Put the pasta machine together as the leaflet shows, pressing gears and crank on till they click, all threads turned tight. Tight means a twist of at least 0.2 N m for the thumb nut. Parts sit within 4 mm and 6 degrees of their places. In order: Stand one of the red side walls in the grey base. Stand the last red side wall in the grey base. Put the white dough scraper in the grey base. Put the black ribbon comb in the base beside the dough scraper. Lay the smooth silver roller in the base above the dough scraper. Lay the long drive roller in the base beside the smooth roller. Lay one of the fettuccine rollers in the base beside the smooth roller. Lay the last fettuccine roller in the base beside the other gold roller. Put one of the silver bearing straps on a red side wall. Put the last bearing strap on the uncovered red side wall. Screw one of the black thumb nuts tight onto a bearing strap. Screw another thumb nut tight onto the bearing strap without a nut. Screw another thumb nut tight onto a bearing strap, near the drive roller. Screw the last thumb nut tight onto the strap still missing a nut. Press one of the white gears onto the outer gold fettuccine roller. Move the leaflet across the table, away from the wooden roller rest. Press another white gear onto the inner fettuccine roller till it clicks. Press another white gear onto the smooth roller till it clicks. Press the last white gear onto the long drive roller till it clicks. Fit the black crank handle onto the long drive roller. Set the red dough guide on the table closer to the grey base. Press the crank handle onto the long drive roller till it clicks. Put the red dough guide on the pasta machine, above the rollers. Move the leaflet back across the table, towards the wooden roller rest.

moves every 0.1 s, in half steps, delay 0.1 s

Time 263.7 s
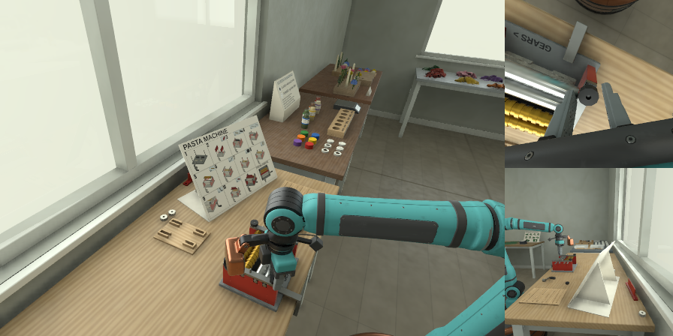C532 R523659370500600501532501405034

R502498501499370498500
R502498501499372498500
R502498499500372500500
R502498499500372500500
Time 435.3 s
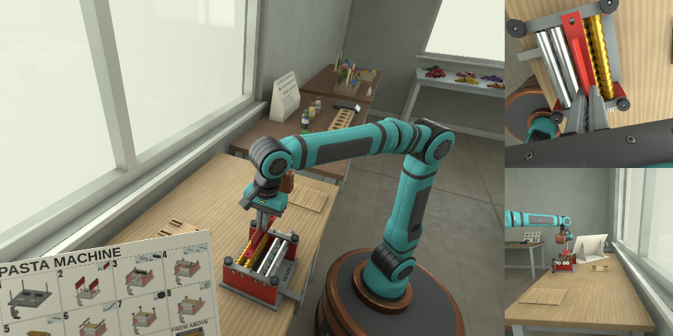C532 R515645399499600500410499543003

R505522495
hold
R504498501
hold
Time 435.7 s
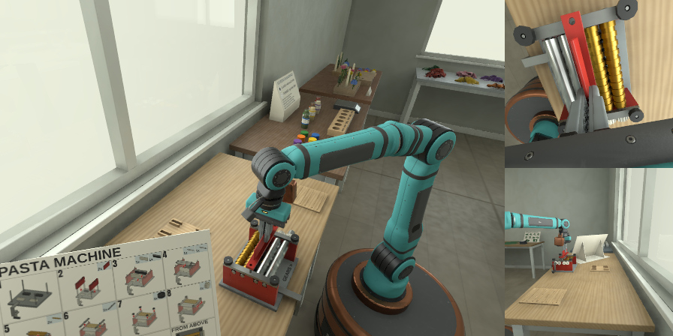C532 R517649396499600500409499542003

hold
R502498501
R501500502501500498500
R501504502
R501506502
R504508501
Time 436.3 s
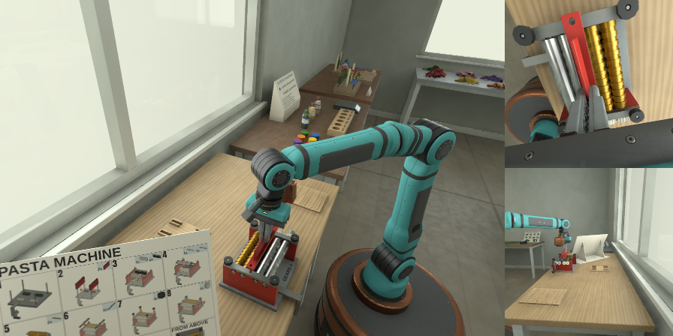C532 R517650396500600500409500542003

R504508501
R504508501
R502508501
R502508501
